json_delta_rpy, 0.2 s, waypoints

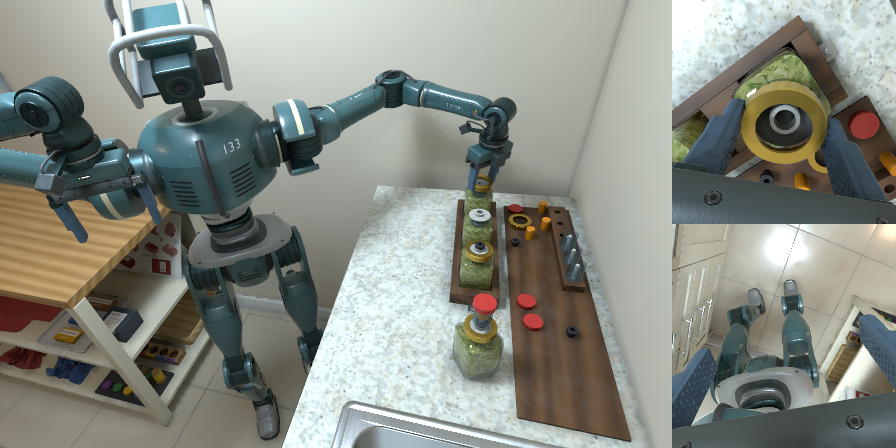R 321 -147 396, 0 0 -100, 0 -100 0, 110. L 145 686 142, -12 -2 -99, -16 99 -1, 59. Base. Camera 937 92 761, -77 16 -61, 29 95 -11

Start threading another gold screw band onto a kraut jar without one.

{"right": {"position": {"x": -0.1, "y": -0.1, "z": 0.0}}, "left": {"position": {"x": -3.6, "y": -1.0, "z": -1.3}, "rotation": {"roll": 0.5, "pitch": -1.8, "yaw": 0.0}, "grip": 0.44}, "base": {"forward": 0.1, "left": -0.1, "turn_left": 0.0}}
